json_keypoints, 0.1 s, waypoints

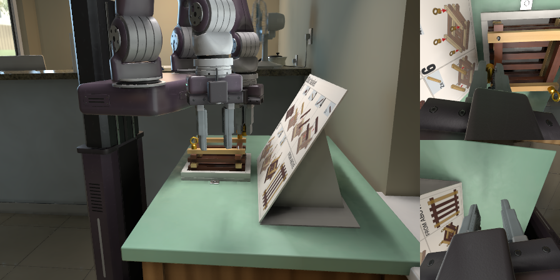R 304 -372 173, 1 -1 -100, -90 -43 0, 36. L 298 -51 126, 0 2 -100, -100 6 0, 14. Base. Camera 476 -979 338, -28 93 -25, 96 28 -2
{"right": {"points": [302.9, -370.9, 293.2, 329.1, -360.1, 173.3, 278.8, -384.0, 173.1]}, "left": {"points": [297.3, -52.5, 245.6, 280.7, -49.6, 125.6, 314.5, -51.6, 125.7]}, "base": [0.0, 0.0, 0.000]}

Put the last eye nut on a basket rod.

{"right": {"points": [302.8, -370.0, 293.5, 329.0, -359.2, 173.6, 278.8, -383.0, 173.4]}, "left": {"points": [293.1, -87.7, 245.4, 282.0, -87.4, 125.4, 302.5, -88.7, 125.3]}, "base": [0.3, 0.6, -0.001]}
